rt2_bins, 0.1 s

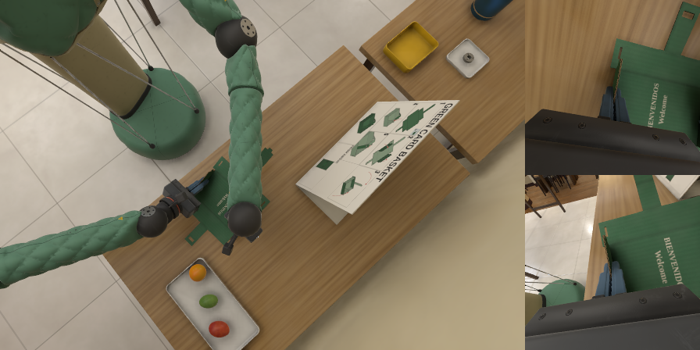R 622 -229 830, 19 81 -55, 97 -24 -1, 2. L 803 -289 824, -3 -13 -99, -97 24 0, 1. Camera 847 -244 1759, -7 14 -99, 87 49 0

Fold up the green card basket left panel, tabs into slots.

0 128 125 131 142 124 129 255 127 125 130 141 126 128 254
